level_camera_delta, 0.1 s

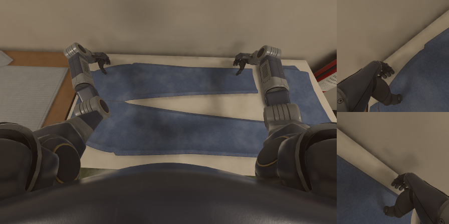R 423 611 564, 0 100 0, 5 0 100, 62, tips 15 9 125, 21 86 126, 4 86 125, -12 86 122, -27 88 110. L -387 614 576, 0 100 0, -5 0 -100, 63, tips 15 -8 125, 21 -86 126, 4 -86 125, -12 -86 122, -27 -88 110. Base. Head 0 66. Camera 1458, 0 91 40, 100 0 0

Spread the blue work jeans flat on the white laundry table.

R500506500500500500501t500500500i500500500m500500500r500500500 L500505500500500500501t500500500i500500500m500500500r500500500 B500500500
